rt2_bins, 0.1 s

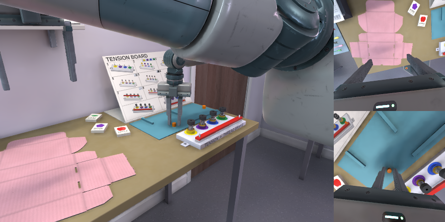R 544 15 19, 0 0 -100, -74 -67 0, 29. L 471 473 271, 0 0 -100, 0 -100 0, 128. Base. Camera -106 539 380, 75 -56 -35, -60 -80 0

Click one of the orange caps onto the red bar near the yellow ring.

0 128 128 128 128 128 128 197 128 128 128 128 128 128 0 128 128 128
